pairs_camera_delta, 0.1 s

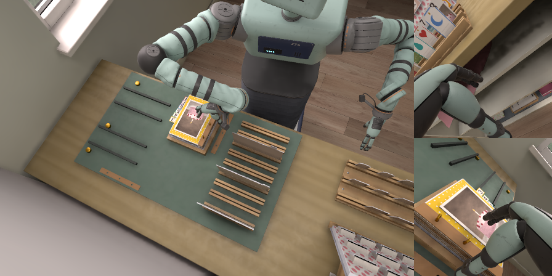R 11 -70 1079, 8 43 90, -89 -37 26, 81, tips 13 -9 104, 17 89 104, 3 89 105. L 632 -4 1136, 10 37 92, 26 -91 33, 81, tips 13 10 103, 18 -89 104, 3 -90 105. Base. Camera 1832, -10 -37 -92

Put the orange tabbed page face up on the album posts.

R: position x=+2 y=+1 z=-4 rotation rx=-0.1 ry=-0.8 rz=-1.8 grip=-19 thumb thumb_x=+0 thumb_y=+15 thumb_z=+1 index index_x=+0 index_y=-11 index_z=+1 middle middle_x=+0 middle_y=-12 middle_z=+0 | L: position x=+0 y=+0 z=+0
